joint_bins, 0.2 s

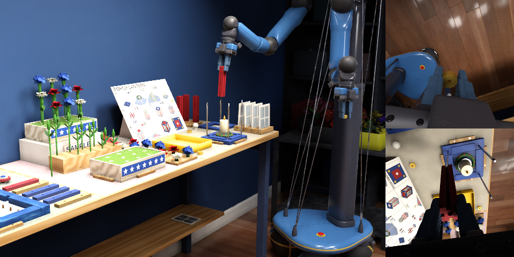R joints -28 45 73 1 -105 -12, 638 81 1183, 20 12 -97, -64 77 -4, 25. L joints 66 -2 114 0 -109 30, 219 532 1009, 2 6 -100, 99 10 3, 24. Torso joints 845. Base. Camera 1446 2546 1425, -25 -95 -21, -97 26 0

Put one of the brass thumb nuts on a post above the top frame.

128 128 126 128 129 128 44 128 128 128 128 128 128 1 128 128 128 128
